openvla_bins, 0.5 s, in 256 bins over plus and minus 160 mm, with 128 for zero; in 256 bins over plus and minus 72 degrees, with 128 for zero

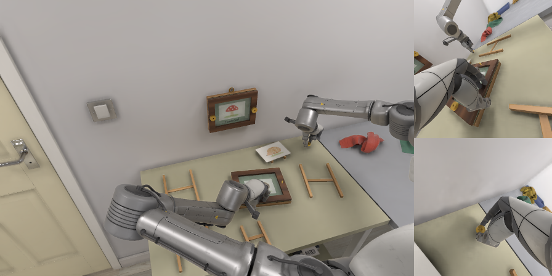R 481 22 1290, 6 75 66, 73 -49 48, 8, tips 16 33 134, 16 68 135, 7 47 69, -11 45 61. L 195 245 1028, 17 64 75, -66 64 -40, 34, tips 14 -25 134, 25 -76 135, 7 -76 135, -11 -43 71. Base. Camera 898, -4 -76 -65

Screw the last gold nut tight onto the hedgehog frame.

102 123 78 126 96 101 0 128 128 128 128 128 128 128 128 128 128 129 128 128 128 128 128 128 128 92 128 128 128 129 128 129 128 128 129 128 128 128 128 128 128
